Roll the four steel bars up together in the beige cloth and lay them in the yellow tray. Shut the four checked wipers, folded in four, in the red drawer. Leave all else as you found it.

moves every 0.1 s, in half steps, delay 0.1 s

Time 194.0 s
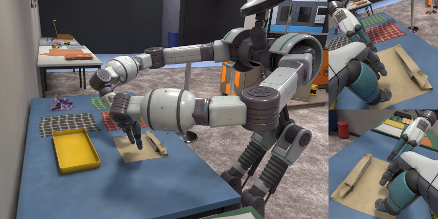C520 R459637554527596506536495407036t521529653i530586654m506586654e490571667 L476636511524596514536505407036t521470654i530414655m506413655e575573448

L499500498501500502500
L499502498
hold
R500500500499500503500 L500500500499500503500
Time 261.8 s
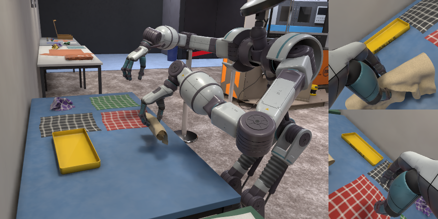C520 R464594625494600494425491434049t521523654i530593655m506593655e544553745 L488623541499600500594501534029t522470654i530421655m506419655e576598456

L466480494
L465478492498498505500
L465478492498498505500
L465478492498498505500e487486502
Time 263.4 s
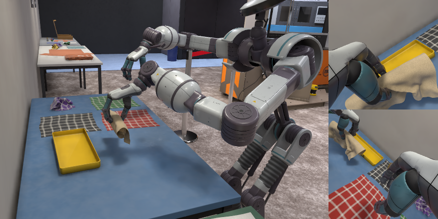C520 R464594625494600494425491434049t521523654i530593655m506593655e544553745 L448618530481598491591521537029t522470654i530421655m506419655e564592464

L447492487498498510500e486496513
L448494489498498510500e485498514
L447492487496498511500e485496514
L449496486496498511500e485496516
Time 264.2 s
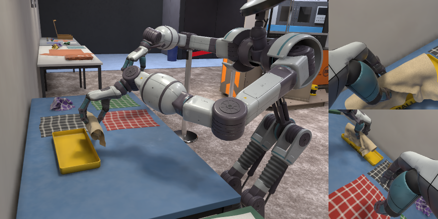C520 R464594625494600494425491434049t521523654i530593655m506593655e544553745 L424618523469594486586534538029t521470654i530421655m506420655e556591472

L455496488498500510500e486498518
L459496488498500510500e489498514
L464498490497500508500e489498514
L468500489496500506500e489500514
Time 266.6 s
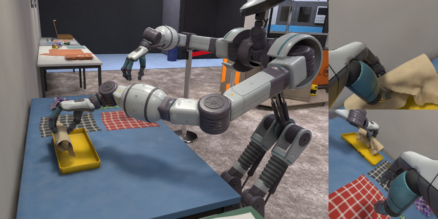C520 R464594625494600494425491434049t521523654i530593655m506593655e544553745 L397626514457588481581547536029t521470654i529421655m506420655e548592485

hold
hold
L492494497498500505500
L483496492495500513500
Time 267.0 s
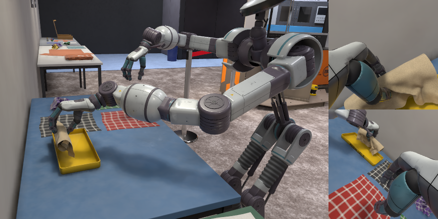C520 R464594625494600494425491434049t521523654i530593655m506593655e544553745 L396626514456588480580548536029t521470654i529421655m506420655e547592485

L481498493495500513500
L484502494494500512500
L495506498495500509500m500513495
L505512502498500505500
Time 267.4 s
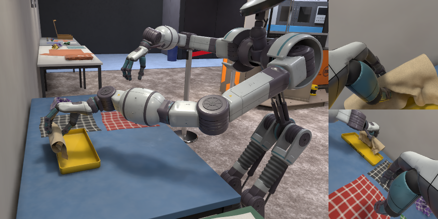C520 R464594625494600494425491434049t521523654i530593655m506593655e544553745 L393628512449583477576555534029t521470654i529422655m506420655e547595487

L508512503500500504500e505508497
L508510503e504506498
L511510504t503461487e505508497
L514510507e506510495
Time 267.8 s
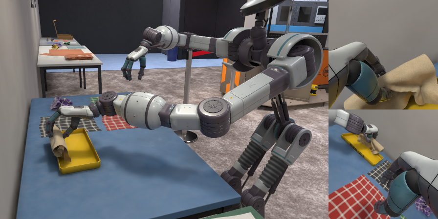C520 R464594625494600494425491434049t521523654i530593655m506593655e544553745 L394632513448582477575557534028t521470654i528422655m505421655e549597487

L517506508e507508492
L520504508499500498500e507506492
L519502507501500497500e506504493
L519502507503500496500e505502491
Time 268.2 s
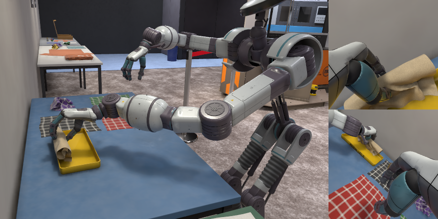C520 R464594625494600493425491434049t521523654i530593655m506593655e544553745 L398634514449583477576556534028t521470654i528422655m505421655e550599486

L519502507502500495500
L517502508503500492500
L518500509503500492500
L518500509504500494500
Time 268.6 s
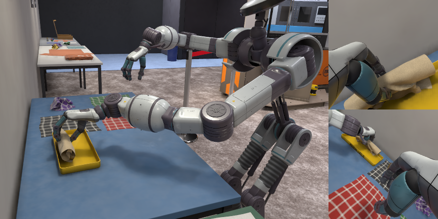C520 R464594625494600493425491434049t521523654i530593655m506593655e544553745 L401636516453586479578552535028t521470654i528422655m505421655e551599485

L512498506
hold
hold
hold
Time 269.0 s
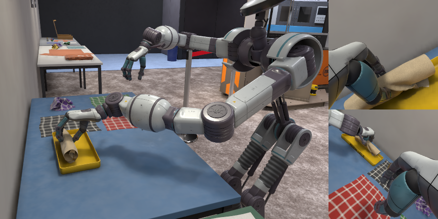C520 R464594625494600493425491434049t521523654i530593655m506593655e544553745 L402637516454587480579550536028t521470654i528422655m505421655e552600484

hold
L511496504500500496500
L517498508503500492500
L520498508504500489500
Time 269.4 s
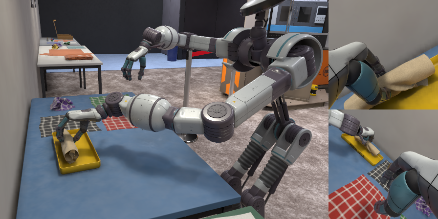C520 R464594625494600493425491434049t521523654i530593655m506593655e544553745 L404638517458589481581546536028t521470654i528422655m505421655e552600484

L519500507504500489500
L516500506504500489500
L516500506506500488500
L514500507507500488500e496486495
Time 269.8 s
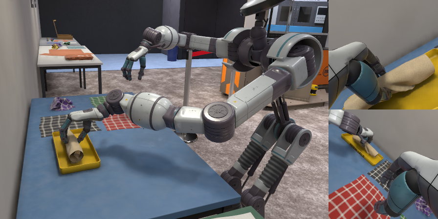C520 R464594625494600493425491434049t521523654i530593655m506593655e544553745 L407639519464592484584539537028t521470654i528422655m505421655e552599483

L515500504507500486500
L514500502506500484500
L513500505508500483500
L509502505508500483500
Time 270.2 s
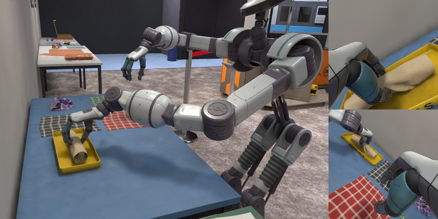C520 R464594625494600494425491434049t521523654i530593655m506593655e544553745 L410641520475596489588528539028t521470654i528422655m505421655e551597483

L508504503508500483500
L506504504506502484500
L505502502507502486500
L503498501505500491500
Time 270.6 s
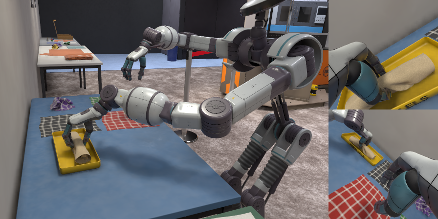C520 R464594625494600494425491434049t521523654i530593655m506593655e544553745 L412644520486599494591515540028t521469654i528421655m505421655e549595485

hold
hold
hold
hold
L503496501501500497500
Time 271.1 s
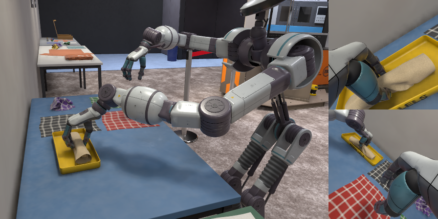C520 R464594625494600494425491434049t521523654i530593655m506593655e544553745 L412644520488599495591513540028t521469654i528421655m505421655e548595486

L503500501503500492500
L501500502504500489500
L501502502504500489500
L503502501504500489500
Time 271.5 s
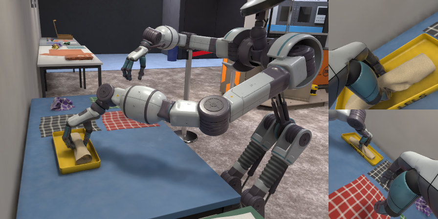C520 R464594625494600494425491434049t521523654i530593655m506593655e544553745 L412645520493600497591507540028t521469654i528421655m505421655e547594488

L503504501505500491500
hold
L502500499501500497500
Le497494499
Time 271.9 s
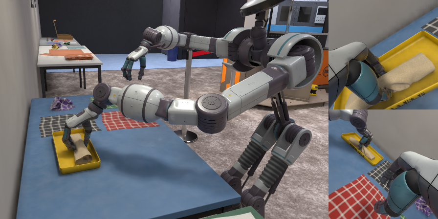C520 R464594625494600494425491434049t521523654i530593655m506593655e544553745 L412646521498600499591502541028t521469654i528421655m505420655e546593489

hold
hold
hold
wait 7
L500502500t503466489i501519493m501511496
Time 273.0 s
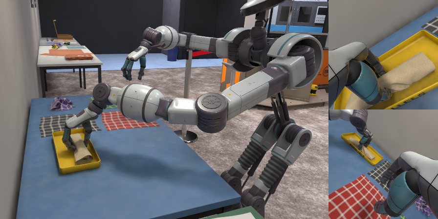C520 R464594625494600493425491434049t521523654i530593655m506593655e544553745 L412646521499600499591502541028t521469654i528421655m505421655e546593489

Lt501482495i501506497m501501498
Lt500500498i501492499m500491499
Lt500508499i500488500m500490499
Lt500510500i500488500m500489500
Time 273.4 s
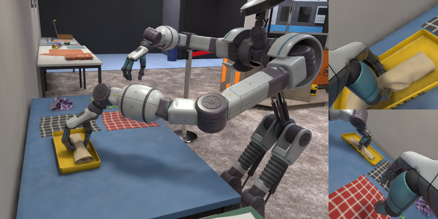C520 R464594625494600493425491434049t521523654i530593655m506593655e544553745 L413646521499600500591501541036t521470653i530414654m506413654e546593489

Lm500494500
L500500500t500503500i500498500m500498500
Lt500500501i500501500
Lt500499500
hold
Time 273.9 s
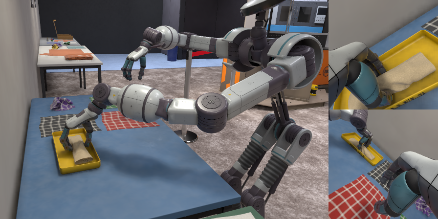C520 R464594625494600493425491434049t521523654i530593655m506593655e544553745 L412646521499600500591501541049t521477654i530408654m506407654e545593489

L497500499
L497498499
hold
L498498501
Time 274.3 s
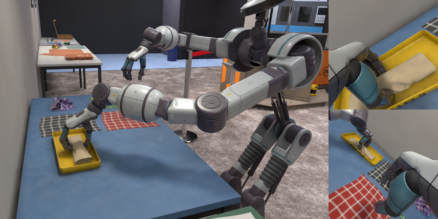C520 R464594625494600493425491434049t521523654i530593655m506593655e544553745 L412646520499600500591501541048t521476653i530408654m506407654e545593489

hold
hold
L499500498
hold
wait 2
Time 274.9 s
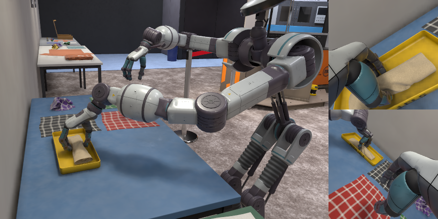C520 R464594625494600493425491434049t521523654i530593655m506593655e544553745 L412646520499600500591501541048t521476653i530408654m506407654e545593490

hold
hold
L498502501
hold
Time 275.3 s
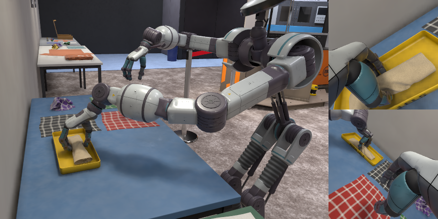C520 R464594625494600493425491434049t521523654i530593655m506593655e544553745 L412646520499600500591501541048t521476653i530408654m506407654e545593490

hold
hold
hold
hold
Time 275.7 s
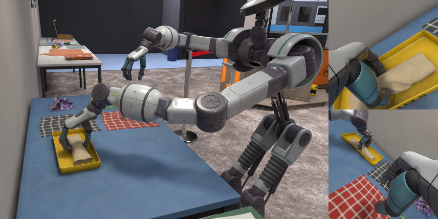C520 R464594625494600493425491434049t521523654i530593655m506593655e544553745 L412646520499600500591501541048t521476653i530408654m506407654e545593490

hold
hold
hold
hold
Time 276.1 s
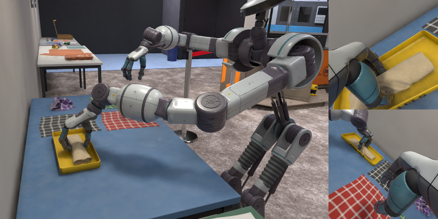C520 R464594625494600493425491434049t521523654i530593655m506593655e544553745 L412646520499600500591501541048t521476653i530408654m506407654e545593490

hold
hold
hold
hold
L500488500t500503500i500497500m500497500
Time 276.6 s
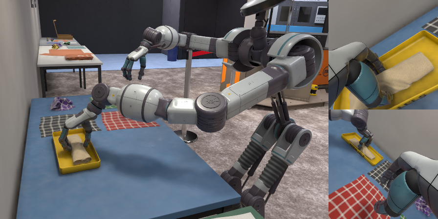C520 R464594625494600493425491434049t521523654i530593655m506593655e544553745 L412646520499600500591501541048t521476653i530408655m506407654e545593490

L499478498t500504500i500495500
L497472499m500497500
L497474499i500499500
L498474501
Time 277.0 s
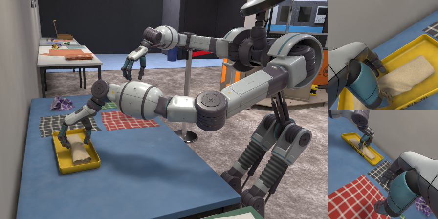C520 R464594625494600493425491434049t521523654i530593655m506593655e544553745 L411641520498600500591502541055t521480653i530403654m506404654e544591489

L500474500
L509466505498502501500e501482484
L518456509499504503500
L524448513499504503500
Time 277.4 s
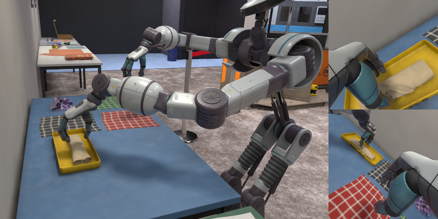C520 R464594625494600493425491434049t521523654i530593655m506593655e544553745 L413633521497600499592503539055t521480653i530404655m506404654e545588486

L527444516499504503500
L531444519499504503500
L527452516500504500500
L516470510500504500500
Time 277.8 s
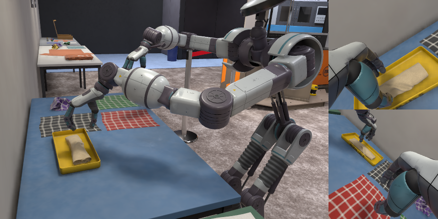C520 R464594625494600493425491434049t521523654i530593655m506593655e544553745 L419622525495600498593505537055t521480653i530404655m506404654e547585481

hold
hold
hold
L500500500
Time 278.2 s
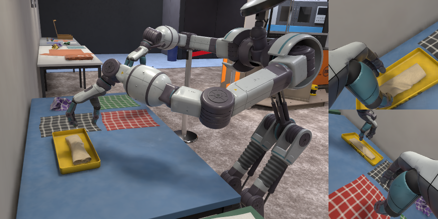C520 R464594625494600493425491434049t521523654i530593655m506593655e544553745 L419621525495600498593505536055t521480653i530404655m506404654e547585481

B499498500
B498495500
B496491500
B495487500
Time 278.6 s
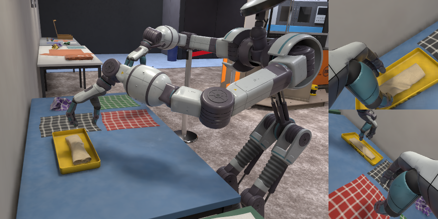C520 R464594628494600494425491434049t521523654i530593655m506593655e544553747 L419621528495600498593505536055t521480653i530404655m506404654e548585483

B493483500
B491479500
B490476501
B489474501
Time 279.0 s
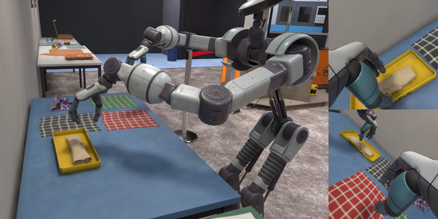C520 R464594636494600494425491434049t521523654i530593655m506593655e544553757 L420621537495600498593505536055t521480653i530404655m506404654e548585492

B488471500
B487469500
B486467500
B485465501
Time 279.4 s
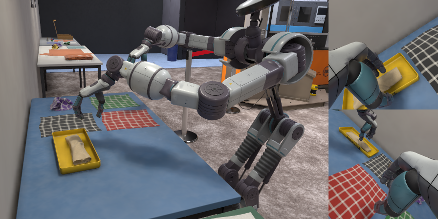C520 R465594653494600494425491434049t521523654i530593655m506593655e544553771 L420621553495600498593505536055t521480653i530404655m506404654e548585507

B484463501
B484462501
B484461500
B483461500
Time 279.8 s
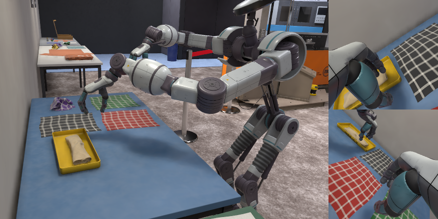C520 R465594668494600493425491434049t521523654i530593655m506593655e545553789 L421620568495600498593505536055t521480653i530404655m506404654e549585524

B483461500
B484462500
B485463501
B485464501
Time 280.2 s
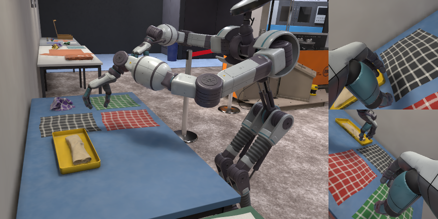C520 R466594686494600493425491434049t521523654i530593655m506593655e545553807 L422620586495600498593505536055t521480653i530404655m506404654e550585542

B485466500
B486468500
B487470500
B489472501
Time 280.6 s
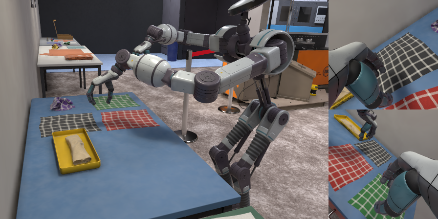C520 R466594702494600493425491434049t521523654i530593655m506593655e545553822 L422620602495600498593505536055t521480653i530404655m506404654e550585557

B490475501
B491479500
B492482500
B494486500
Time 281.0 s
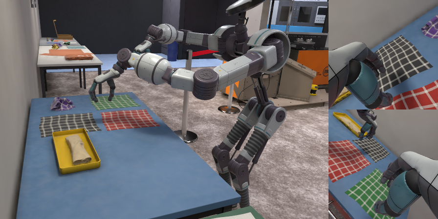C520 R466594712494600493425491434049t521523654i530593655m506593655e545553832 L422621612495600498593505536055t521480653i530404655m506404654e551585568

B496489500
B497493500
hold
hold
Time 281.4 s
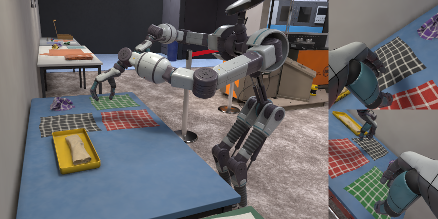C520 R466594715494600493425491434049t521523654i530593655m506593655e545553836 L422620615495600498593505536055t521480653i530404655m506404654e551585571

hold
R517534499499502503500t500504500i500496500m500497500 L514504491
R533570504498506505500t500506500i500498500m500499500 L527506487
R544584504496506506500t501512498i500494499m500497499 L533508485499502498500
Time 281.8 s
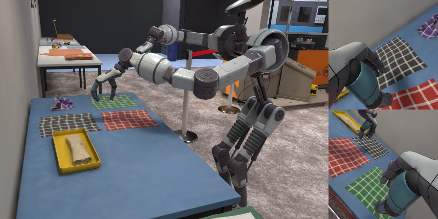C520 R469601715492599493424490436044t521527654i530590655m506591654e548554837 L425621613495600498593505536055t521480653i530404655m506404654e553586568

R543580502494506507500t500501500i500498500m500498500 L533504485
R543582502496506506500t500498500m500497500 L532506483
R541584503496506506500 L531508481
R538582500495506509500 L529510482499502498500
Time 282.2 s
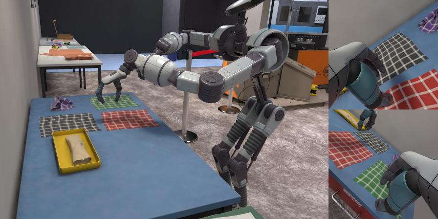C520 R480621716486599490422483440039t521528653i530588655m506588654e555554841 L433623609495600498593505535055t521480653i530404655m506404654e558589563

R536580501492506511500 L532510483
R533576500491506513500 L533508485
R533574500490506516500 L532506483e523500474
R532576498490506516500 L530508484501502497500
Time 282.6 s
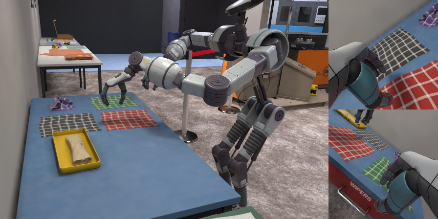C520 R486635716477596485421472445040t521528653i530588655m506588654e558556842 L439624606496600497594505535055t521480653i530404655m506404654e564590557

R532576498490506516500 L530508484
R530574497491508518500 L532508483
R526570494489508519500 L531508481499500498500
R521562492487508524500 L532508483499502498500
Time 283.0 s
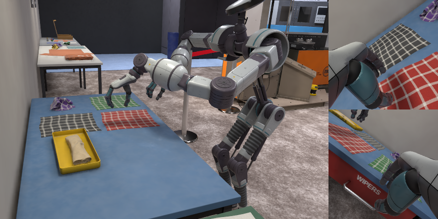C520 R492651715465591478423459452040t521528653i530588655m506588654e555561840 L446626603497600497594504534055t521480653i530404655m506404654e570591552

R515554489487508528500 L530508484
R512550488485510529500e459558471 L530508484
R511550486485510529500e456566463 L532508483499502498500
R508550485486510531500e459576460 L531508481
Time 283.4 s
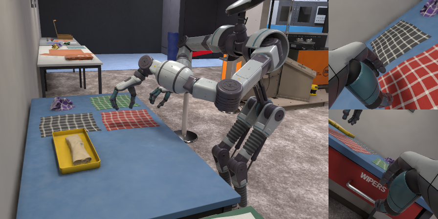C520 R494661712445579471431438463040t521528653i530588655m506588654e547573835 L453628599497600497595504532055t521480653i530404655m506404654e576593547

R511554486486510531500e463584455 L532508483
R504550485487510528500 L532508483501500497500
R499546483490512525500 L530506484
R491544480491512524500 L530508484499502498500
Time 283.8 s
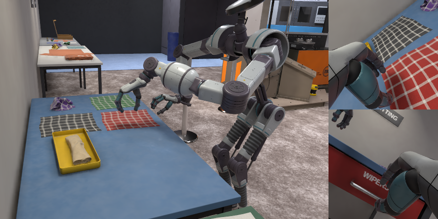C520 R495672708427561468444421476040t521528653i530588655m506588654e541591825 L461630595498600497595503532055t521480653i530404655m506404654e582593543

R488540479494510520500 L530508484499502498500e525496479
R491524486497506512500 L519504489
hold
hold
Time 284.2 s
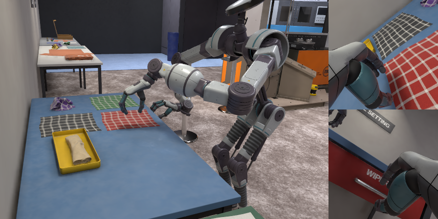C520 R494676706422554469450416480040t521528653i530588655m506588654e538600819 L464630593498600497595503531055t521480653i530404655m506404654e586593540

hold
hold
hold
R487502495t500504500i500496500m500497500
R475504490t500503500i500497500m500499500
